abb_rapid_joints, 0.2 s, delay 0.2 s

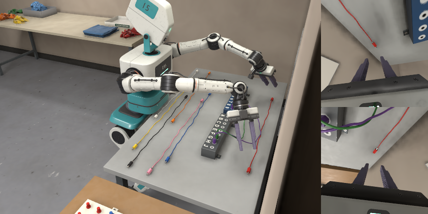R joints 110 17 -121 52 81 -79 -77, 707 -328 121, 37 -51 -77, 90 40 17, 45. L joints 108 19 -117 53 77 -80 -77, 707 335 120, 38 51 -77, -90 40 -17, 46. Torso joints 252. Base. Camera 817 -1352 923, -39 76 -52, 89 45 -2
T_ROB_R: MoveAbsJ [109.6,17.4,-121.4,51.9,80.5,-79.2,-76.8], vmax, fine, tool0;
T_ROB_R: g_MoveTo 45.2;
T_ROB_L: MoveAbsJ [108.2,19.5,-117.5,53.0,76.7,-80.2,-77.2], vmax, fine, tool0;
T_ROB_L: g_MoveTo 45.6;
Set_torso [251.7];
Set_base [0.0,0.0,0.0];

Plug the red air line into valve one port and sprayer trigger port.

T_ROB_R: MoveAbsJ [102.0,13.4,-125.0,46.0,75.9,-73.8,-85.0], vmax, fine, tool0;
T_ROB_L: MoveAbsJ [101.8,15.9,-122.8,48.3,73.1,-73.8,-85.0], vmax, fine, tool0;
Set_base [0.1,0.0,0.0];
